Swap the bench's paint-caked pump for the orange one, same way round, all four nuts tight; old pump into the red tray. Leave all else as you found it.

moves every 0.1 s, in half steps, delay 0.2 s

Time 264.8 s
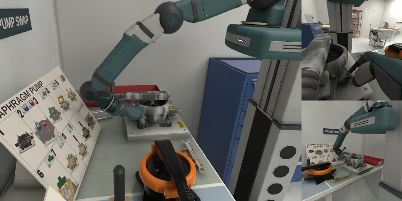C523 R494604441532578553588496453005t515532625i516560626m506543575e514505436

Rt500508498i500496498m500500499
Rt500510498i500495498m500500497
Rt500510498i501494498
R502498500i501493498m500500497
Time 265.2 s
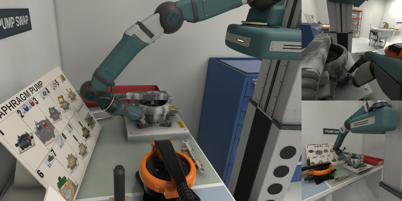C523 R494604441532578553588496453005t515531625i516557626m506543575e514505436

Rm500500497
Rt501509497m500500497
Rt501510497i501493498m500500497
Rt501511496i501492497m500500497
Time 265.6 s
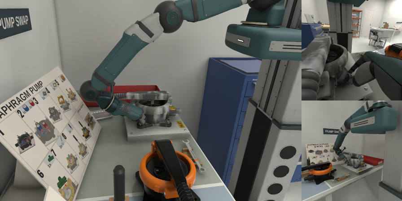C523 R494603441532578553588496453003t515533625i516556626m507544571e514504436

Rt501512497i501490497m500500497
Rt502513496i502490496m500500497
Rm500500497
R500498502m500500497
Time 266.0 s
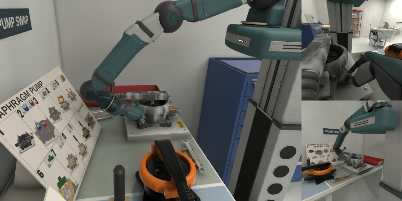C523 R494603441532578553588496453002t515533625i516556626m507544567e514504436

R500496502
R502494502
R502490500t501509498i501493498m500501499
R500488500t501506499i500495499m500501500
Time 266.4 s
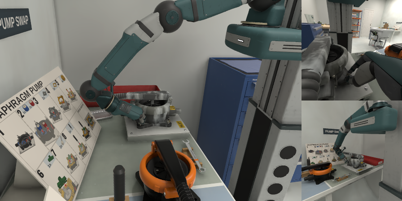C523 R494603441532578553588496453002t515533625i516556625m507544564e514504436

Rm500500502
R500496500
Rm500500503
hold
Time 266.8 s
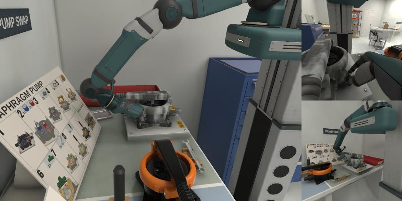C523 R494601441532579553588496453003t515534625i516558626m507545563e513501436

R502500498
R506500486500496500500
R514500472500492500500
R523506464500488500500
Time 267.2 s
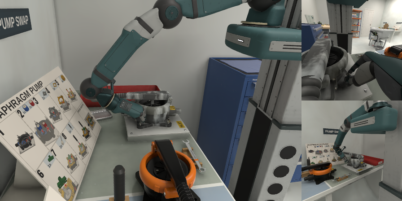C523 R494601441532578553588496453003t515534625i516558626m507544566e513501436

R529514465500488500500
R530522473500490500500
R524526484500494500500
R514524494
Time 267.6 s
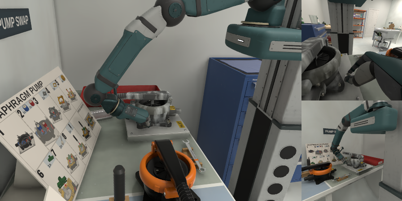C523 R499603434527578556592496461003t515534625i516558626m507544566e514499429

R506520498
R502512502498500500500
R500506502t500506498i501493498
Rt498507498i501492497
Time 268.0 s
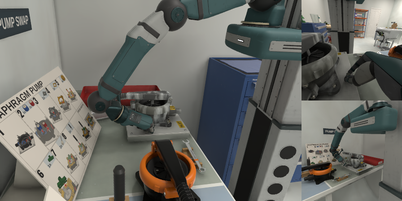C523 R502607432526578557593496463003t517534625i516558626m507544566e516502427

Rt498508498i501490497m500500499
R502504502500500500500t498506498i501492497
Rt499502499i500498499
Rt500499500i500502500m500500501
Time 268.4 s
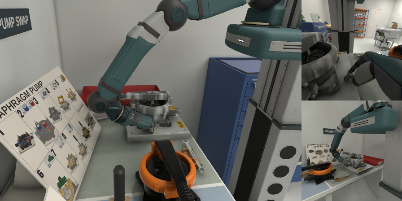C523 R502607432526579556593496463002t517534625i516558626m507545566e516502427

R500502504t500497500i500504500m500500501
Rt500495500i499506500
Rt498490500i499511500m500500502
Rt497489500i499511500
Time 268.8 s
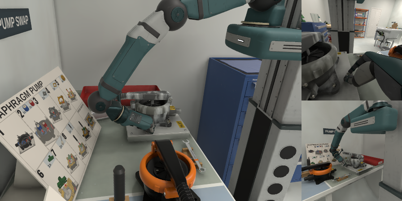C523 R502607432526579556593496463005t518532625i516560626m507545567e516502427

Rt496490500i499510500m500500502
R500500500t496492500i500506500m499500502
R498494500t496494500i500502500
R498486502t497501500i500498500m500499505
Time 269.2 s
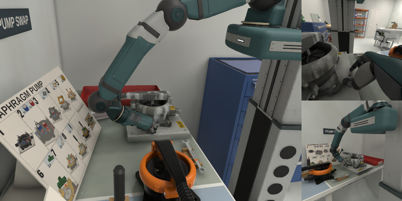C523 R502607432526578556593496463018t518525624i515571625m507545569e516502427

R500478502t500509499i501493499m500499503
R502474502t501514498i501489498m500500499
R500482500t501502500i500497500m500500502
Rt500499500i500499500m500500502
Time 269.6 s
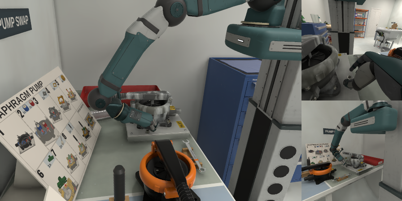C523 R502604432526579556593496463015t515526624i516568625m506543573e515498427

Rt500495501i499504501m500500503
hold
R500496500t500498501
R498476494502500504500t500503500i500496500
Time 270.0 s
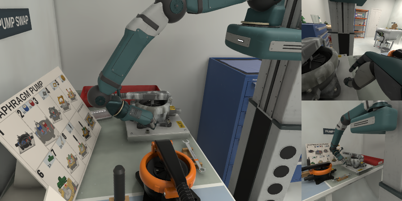C523 R502603432526579556593496463013t515527624i516567625m506544574e515496427

R496458486504502512500t500502500i500498500
R508458486507510534500t500504499i500496499
R524470488509520558500t500499500i499500500
R536478491505530572500t500503499i500497499
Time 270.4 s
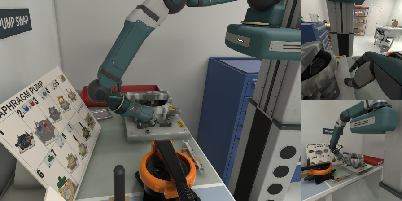C523 R501597430521579558592503462012t515528624i515565625m506544574e514489425

R540482493499538580500t500506499i501493499m500500497
R542486501493546582500t501509498i502490498
R542490509485552580500m500500497
R540496519479556574500t500495502i499507502m500500502
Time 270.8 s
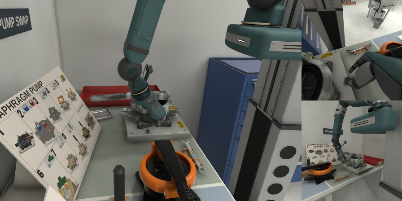C523 R508593427492581559567548443005t515532623i516560624m506544572e518459422

R538502527473560570500i498509502
R539508533469564567500
R539512537465566561500m500500501
R541514543461566559500i500501500
